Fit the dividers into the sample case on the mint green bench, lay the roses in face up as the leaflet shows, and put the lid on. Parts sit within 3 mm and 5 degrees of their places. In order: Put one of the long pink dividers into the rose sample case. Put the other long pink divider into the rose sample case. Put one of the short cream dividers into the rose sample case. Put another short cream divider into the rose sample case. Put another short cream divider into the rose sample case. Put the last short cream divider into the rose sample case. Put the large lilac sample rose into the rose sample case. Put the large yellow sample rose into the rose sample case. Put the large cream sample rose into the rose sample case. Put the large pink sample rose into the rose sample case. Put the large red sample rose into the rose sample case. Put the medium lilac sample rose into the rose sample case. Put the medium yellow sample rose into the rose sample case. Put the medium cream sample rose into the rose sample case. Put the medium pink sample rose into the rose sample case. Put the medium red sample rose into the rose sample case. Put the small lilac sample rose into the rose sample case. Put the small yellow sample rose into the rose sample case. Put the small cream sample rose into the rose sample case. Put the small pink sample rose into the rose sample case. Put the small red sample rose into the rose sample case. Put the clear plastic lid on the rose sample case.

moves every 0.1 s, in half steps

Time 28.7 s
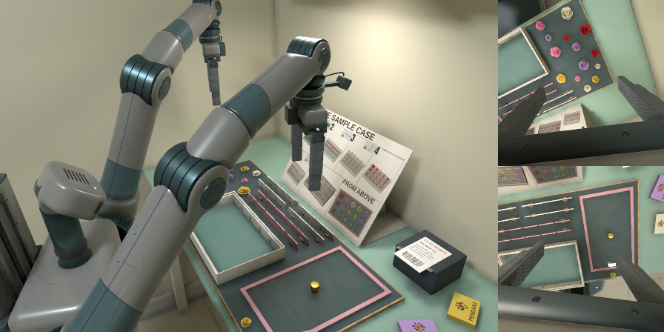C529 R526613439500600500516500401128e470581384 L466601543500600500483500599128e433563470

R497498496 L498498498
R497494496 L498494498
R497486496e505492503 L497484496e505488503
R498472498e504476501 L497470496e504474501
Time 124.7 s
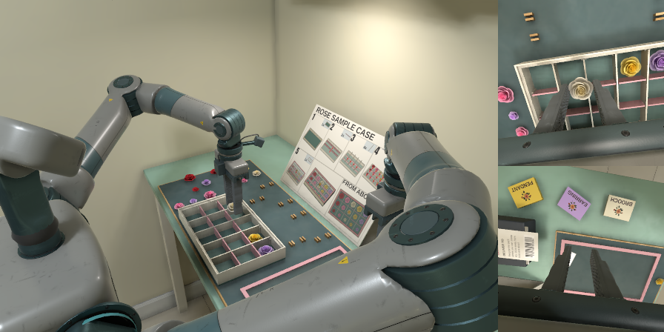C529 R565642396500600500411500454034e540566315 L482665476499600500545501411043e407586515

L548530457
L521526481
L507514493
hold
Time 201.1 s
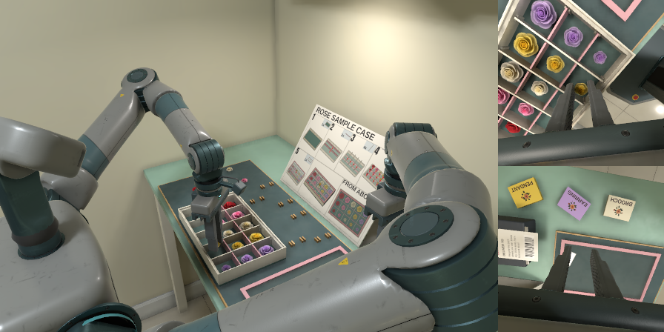C529 R565642396500600500411500454034e540566315 L468669443500600500469500405023e419580508

L504526499
L502538498
L500540498
L498530498
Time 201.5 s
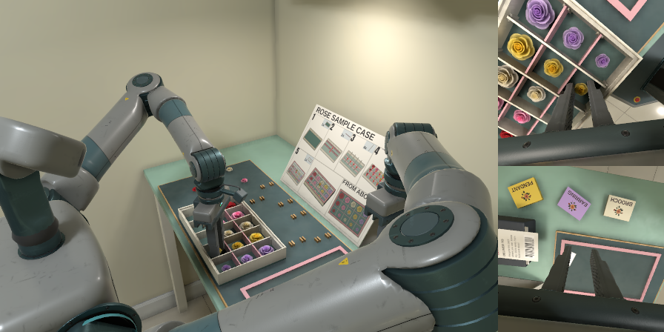C529 R565642396500600500411500454034e540566315 L469676443500600500469500405023e421584509

L498520498
hold
L498502500500500498510
L498500500500500500507
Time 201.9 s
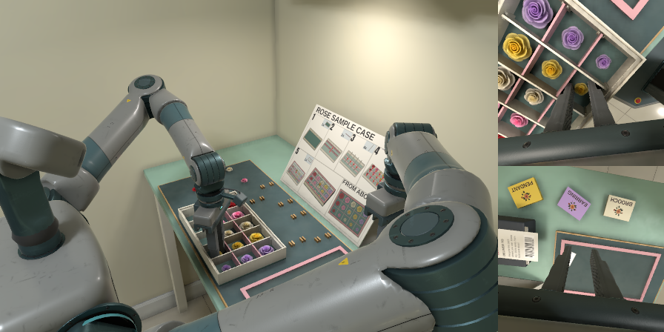C529 R565642396500600500411500454034e540566315 L469678443500600500469500405025e422585509

hold
hold
L498496498
L498484498
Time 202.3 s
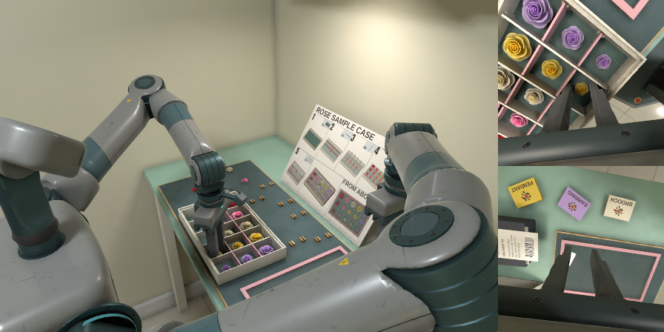C529 R565642396500600500411500454034e540566315 L469677443500600500469500405030e422585509

L498470498
L498454500e485472494
L499446506e479468495
L499446535
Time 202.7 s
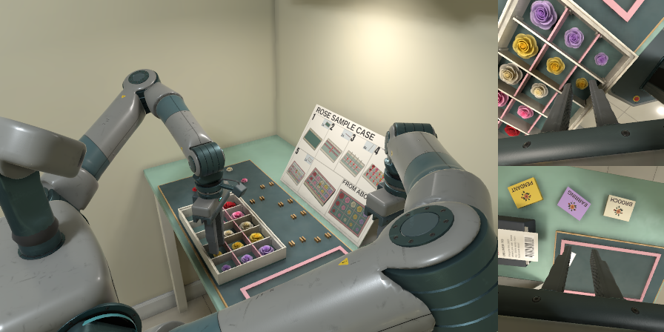C529 R565642396500600500411500454034e540566315 L469670444500600500469500405030e419581508

L500454571
L499470605
L500486625
L499496634e412534537
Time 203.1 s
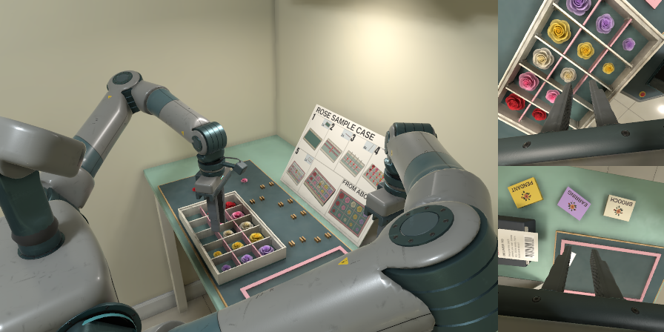C529 R565642396500600500411500454034e540566315 L469665462500600499469499405030e406583514

L500498635502500500505e425530527
L500498637
L500498637
L500500637
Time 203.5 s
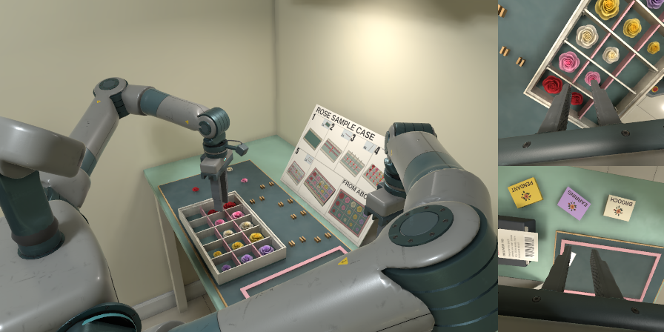C529 R565642396500600500411500454034e540566315 L470665486500600499469499405035e393589519

L500500635
L500500635e471522508
L500498635e479514505
L500498637
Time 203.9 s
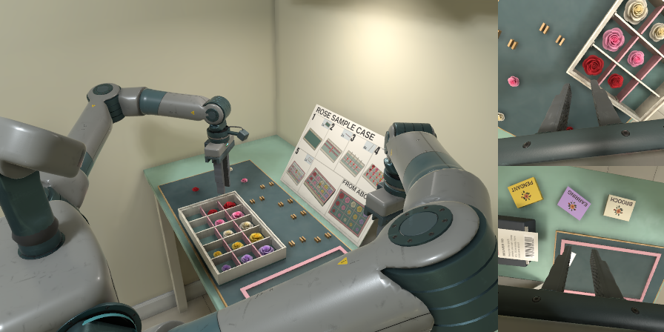C529 R565642396500600500411500454034e540566315 L470665509500600499469499405035e386593521

L502498637
L502500637
L502498635
L502498635
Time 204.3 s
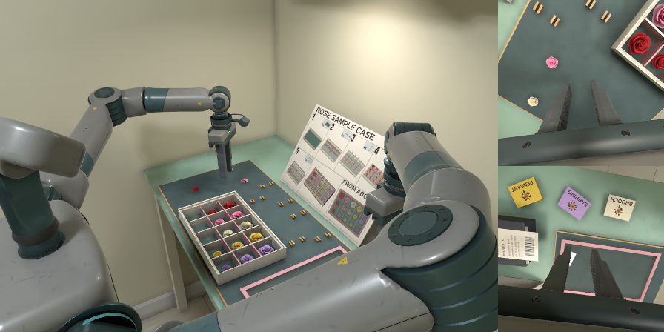C529 R565642396500600500411500454034e540566315 L471665533500600499469499405035e386596521

L502498635
L503504633e550510499
L504510625
L503526592
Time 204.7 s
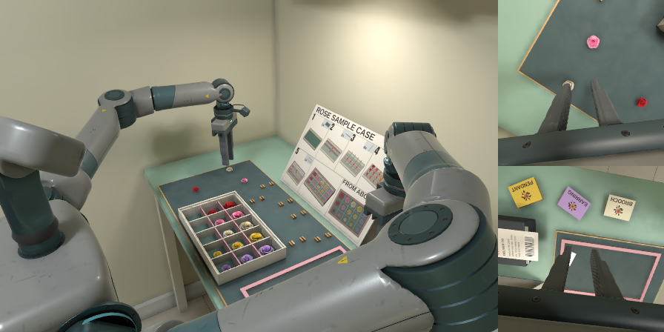C529 R565642396500600500411500454034e540566315 L471667556500600499469499405035e392598521

L502538556
L502532524
L501516508
hold
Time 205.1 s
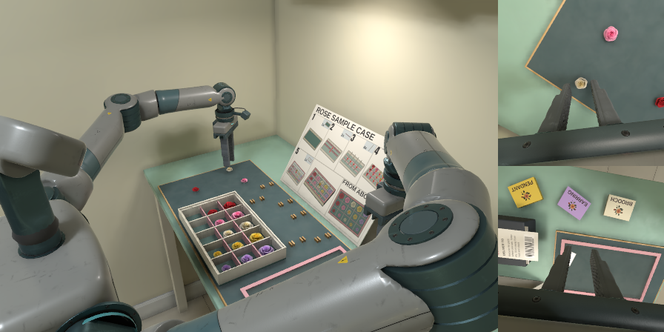C529 R565642397500600500411500454034e540566315 L471672561500600499469500405035e395601522

hold
hold
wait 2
L501496496
hold
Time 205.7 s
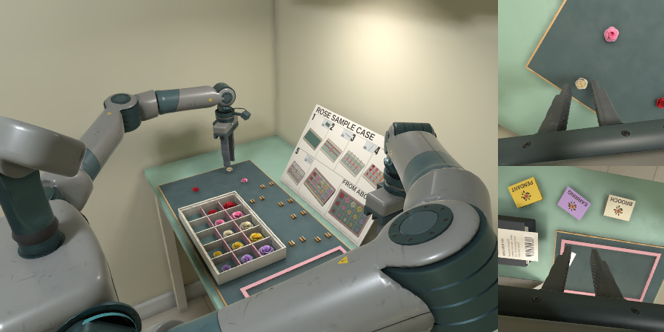C529 R565642396500600500411500454034e540566315 L471672561500600500469500405035e395601522

hold
L499496496
hold
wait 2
L498512498
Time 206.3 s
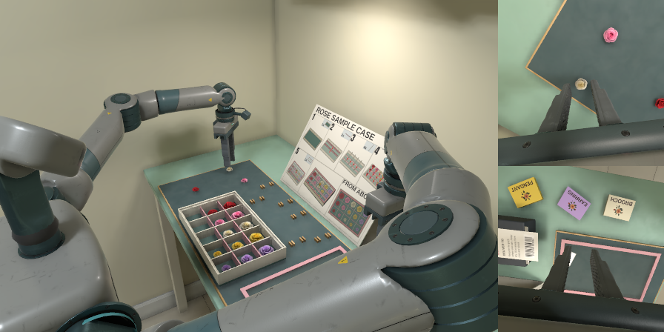C529 R565642396500600500411500454034e540566315 L472672561500600500469500405035e395601522

L496526499
L496536499
L496534499
L496526499
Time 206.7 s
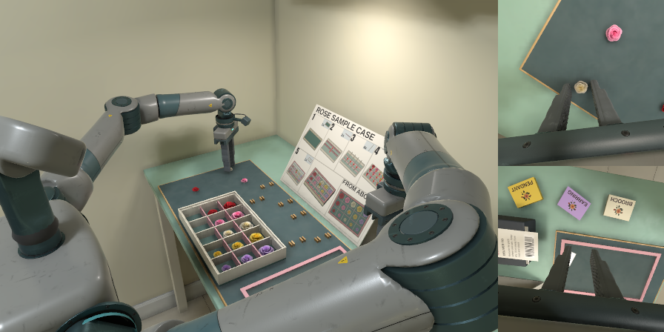C529 R565642396500600500411500454034e540566315 L471677561500600500469500405035e395604522

L498514498500500500500
L498504498
hold
hold
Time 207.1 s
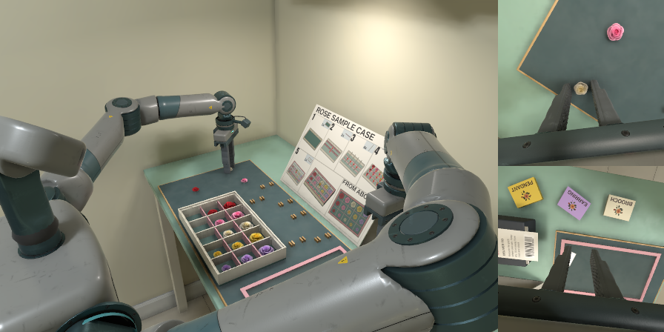C529 R565642396500600500411500454034e540566315 L471679561500600500469500405035e395605522

L500498498500500500483
hold
hold
hold
L497484496500500500491
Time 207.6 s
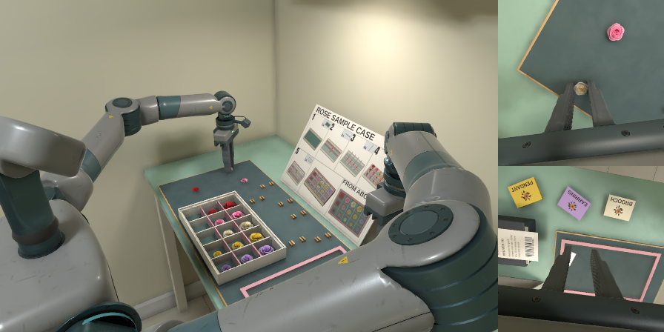C529 R565642396500600500411500454034e540566315 L471679561500600500469500405023e395605522

L497462496
L498436488
L498418470
L495424438
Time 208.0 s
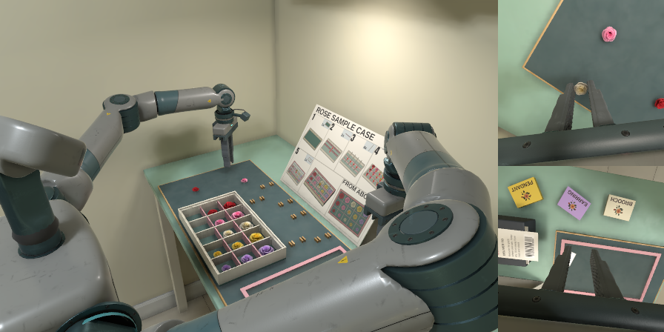C529 R565642397500600500411500454034e540566315 L471673560500600500469500405023e394601522

L492448402e465468497
L488476376e459476498
L488492362e461480498
L487498358e469488498
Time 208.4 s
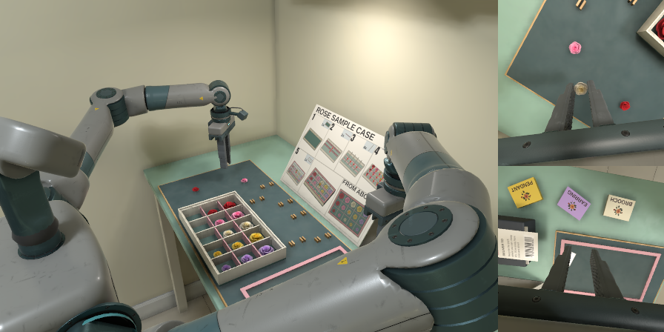C529 R564642396500600500411500454034e540566315 L469664541500600501469501405023e386596521

L487498356
L487498356
L487498356
L487498356
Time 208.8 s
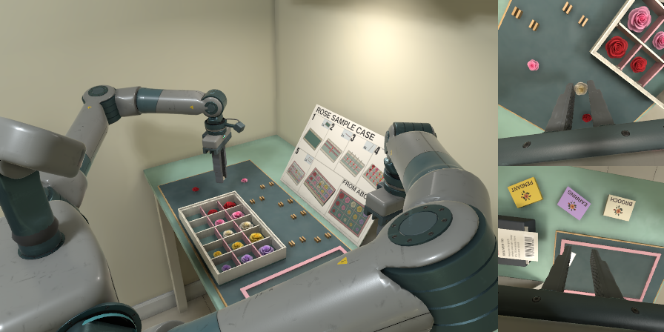C529 R565642396500600500411500454034e540566315 L467664517500600501469501405023e382594521

L487500356e518484495
L489500356e527476492
L489500356
L489498356
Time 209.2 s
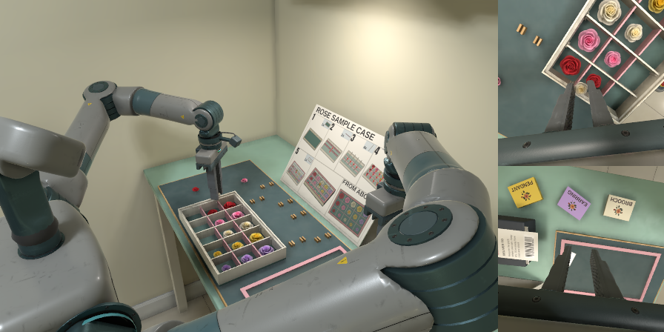C529 R565642396500600500411500454034e540566315 L465664496500600501469501405023e385590520

L487498356
L487500358
L487504358e574466479
L490512376e573470477
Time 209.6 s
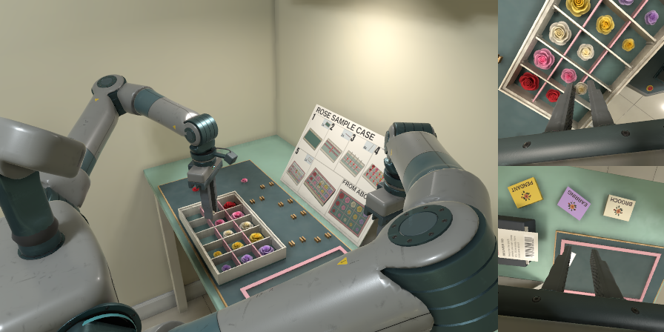C529 R565642396500600500411500454034e540566315 L463664469500600501469501405023e394585517

L493526408
L494530444
L496522474
hold
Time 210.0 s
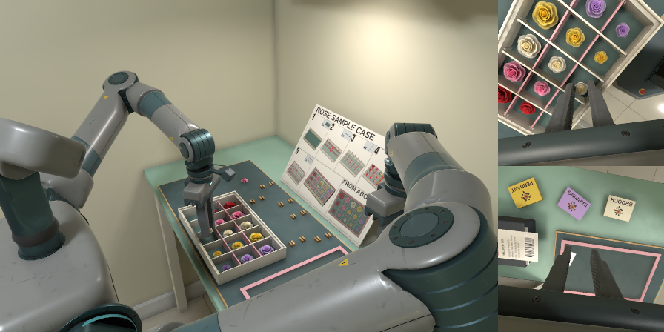C529 R565643396500600500411500454034e540566315 L462668457500600500469500405023e403584515

hold
hold
L500512498
L500526498
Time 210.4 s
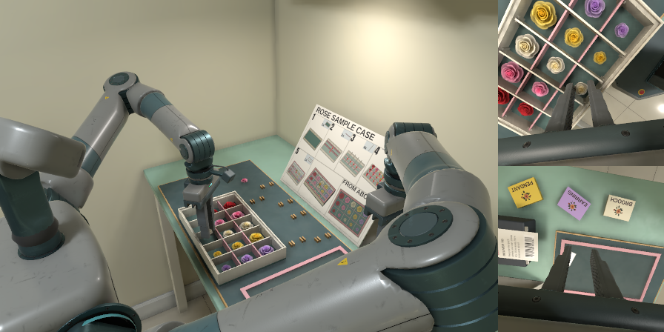C529 R565642396500600500411500454034e540566315 L462669456500600500469500405023e403584515

L498538498
L498542498
L498532498
L498520498
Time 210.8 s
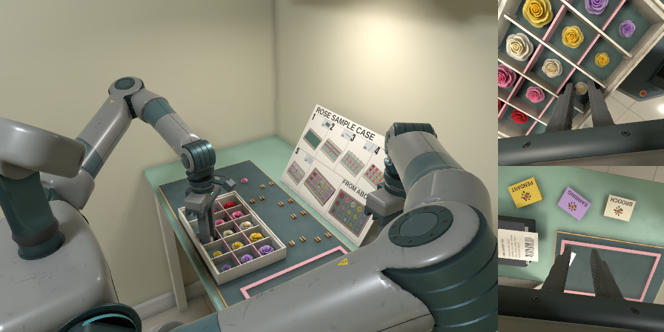C529 R565642396500600500411500454034e540566315 L462676456500600500469500405023e405588516

hold
L500502498500498500510
L500498498500498500507
hold
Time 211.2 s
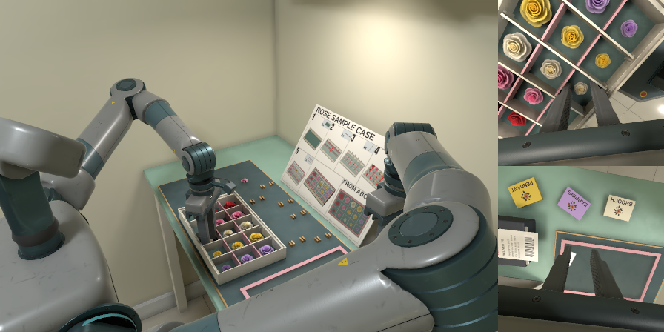C529 R565642396500600500411500454034e540566315 L462678456500600500470500405032e406589516

hold
hold
L498486500
L498470500
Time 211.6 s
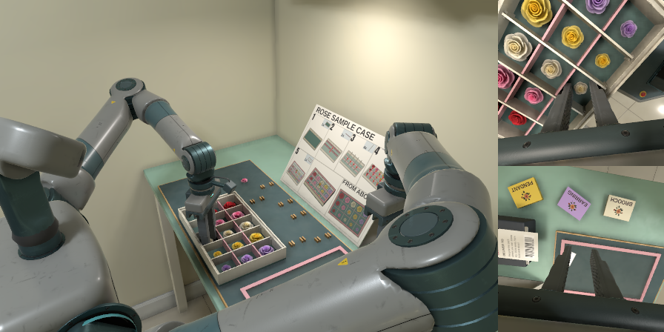C529 R565642396500600500411500454034e540566315 L462676456500600500470500405030e405589516

L498454500e491472491
L501446504
L506446529
L515454562
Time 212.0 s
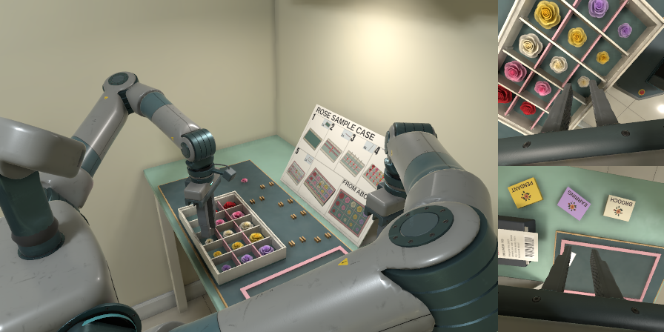C529 R565642396500600500411500454034e540566315 L463668459500600500470500405030e402584515

L524470594
L528486611
L532496619e470522513
L532498621502502500504
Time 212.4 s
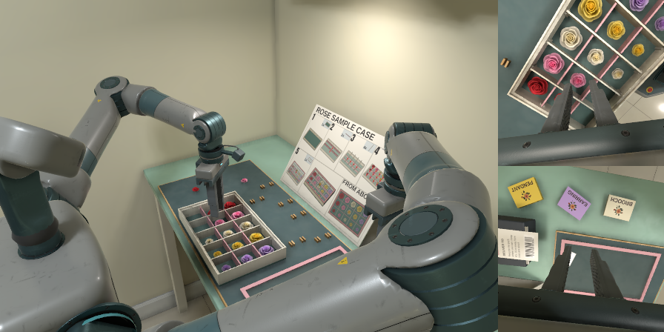C529 R565642396500600500411500454034e540566315 L468665478500600499470499405030e394587518

L534498620
L532500623
L532500623
L532500623
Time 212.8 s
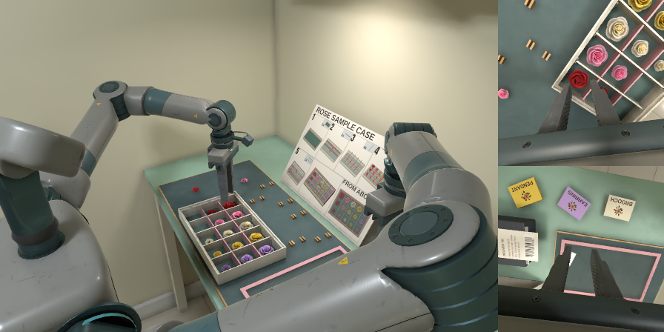C529 R565642396500600500411500454034e540566315 L473665496500600499469499405034e392591520

L534498622e516512502
L534498622
L534498622
L534500620
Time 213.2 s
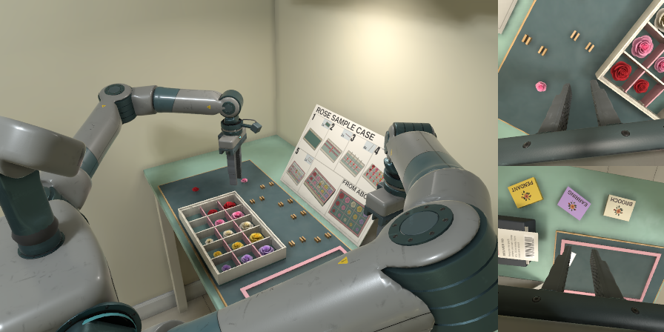C529 R565642396500600500411500454034e540566315 L480665521500600499469499405034e394593520

L533506616
L530514609
L522528580
L513538549
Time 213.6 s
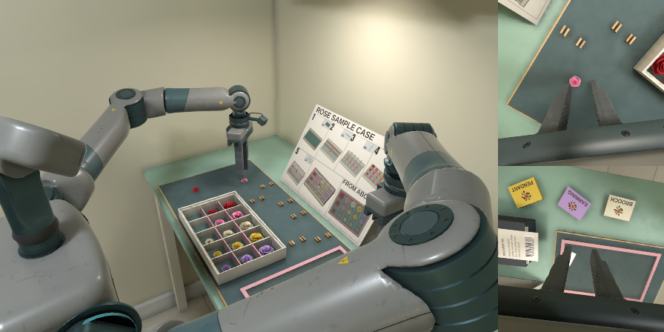C529 R565642396500600500411500454034e540566315 L485668538500600499469499405034e401597520

L507532519
hold
hold
L500498498
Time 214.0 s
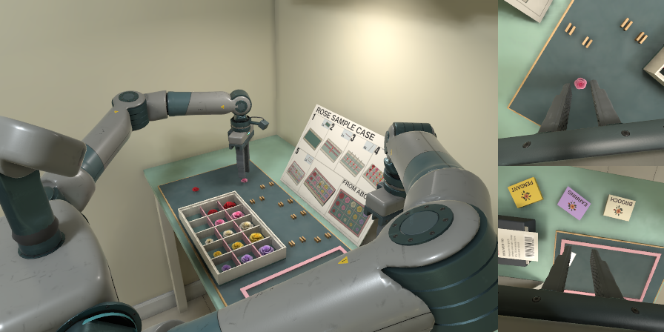C529 R565642396500600500411500454034e540566315 L486672539500600500469500405034e403599520

hold
hold
L498512500
L498524500
L498534500e508514501
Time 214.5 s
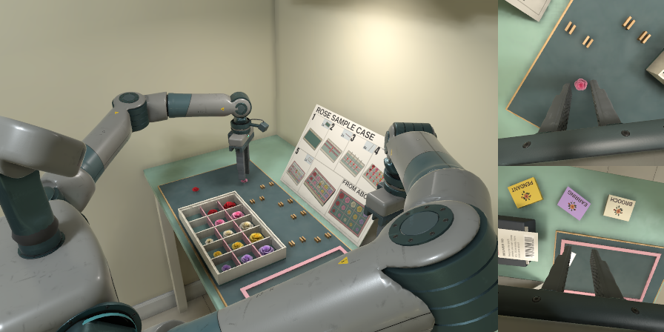C529 R565642396500600500411500454034e540566315 L486674540500600500469500405034e402600520

L498532500e508512501
L498524498
L498514498
L498506498
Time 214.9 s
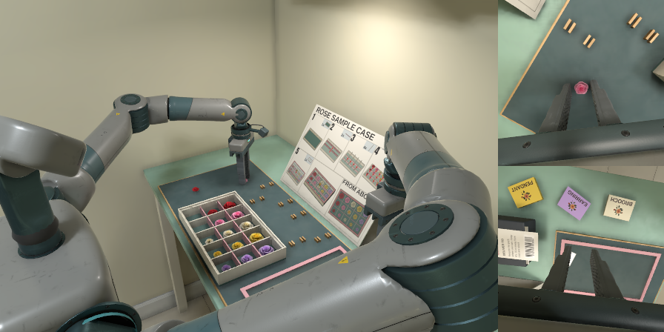C529 R565642396500600500411500454034e540566315 L485679540500600500469500405034e403602520

hold
hold
L500498498500500500484
hold
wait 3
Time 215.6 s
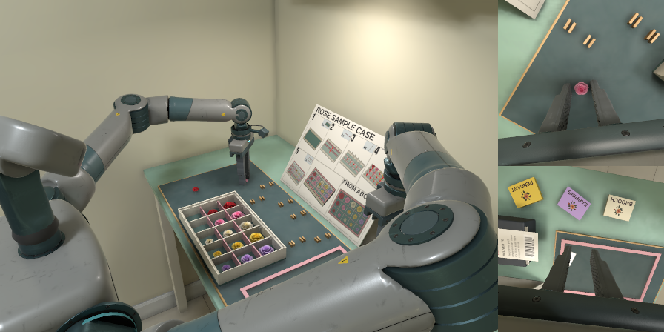C529 R565642396500600500411500454034e540566315 L486679540500600500469500405034e403602520

hold
L500498498500500500491
hold
L498486498
L498462498
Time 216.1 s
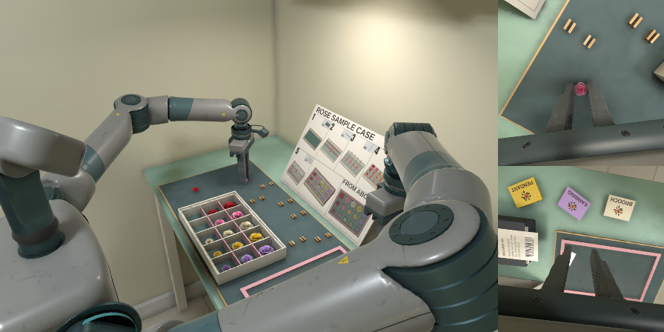C529 R565642396500600500411500454034e540566315 L486679540500600500469500405023e403602520

L494438489
L490420475
L478426449
L463450416
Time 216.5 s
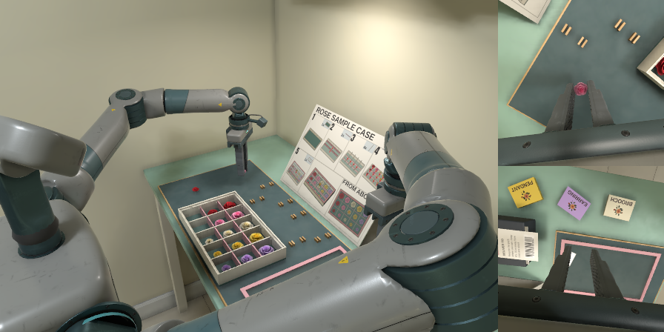C529 R565642396500600500411500454034e540566315 L485669538500600500469500405023e400597520

L452476392e448476502
L448492378
L445496375
L445498375
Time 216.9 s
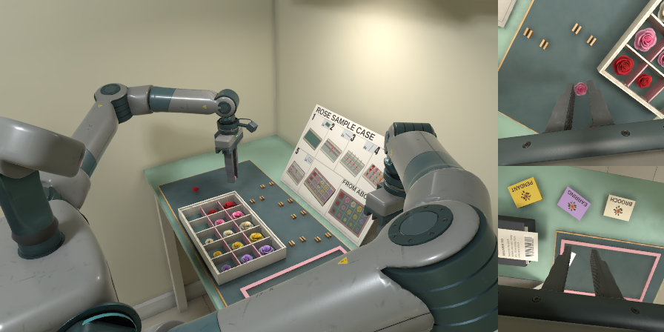C529 R565642396500600500411500454034e540566315 L476664517500600501469501405023e390593520

L445498375
L445500375e479486497
L445500373
L445498373
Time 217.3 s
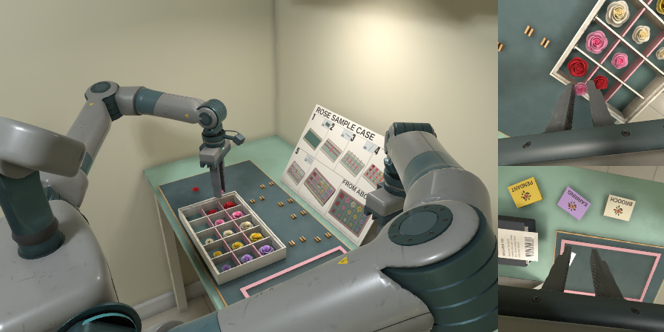C529 R565642396500600500411500454034e540566315 L466664496500600501469501405023e385591520

L445500375
L447502376
L454514394e518486495
L466528422
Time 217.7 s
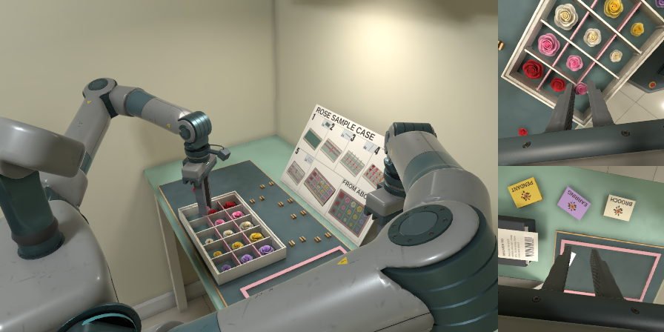C529 R565642396500600500411500454034e540566315 L458665478500600501469501405023e385588519

L479530455
L491520477
hold
hold
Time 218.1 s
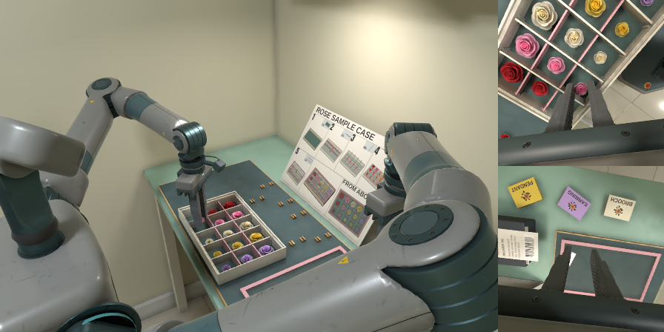C529 R565642396500600500411500454034e540566315 L455669470500600500469500405023e387589519

hold
hold
L498512498
L500526498
L500540498
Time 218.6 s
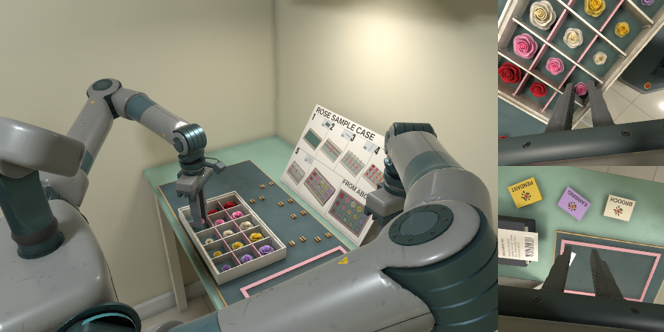C529 R565642396500600500411500454034e540566315 L455670470500600500469500405023e388590520

L500542500502498498500
L498532498
L498518498
L498506498500500500500
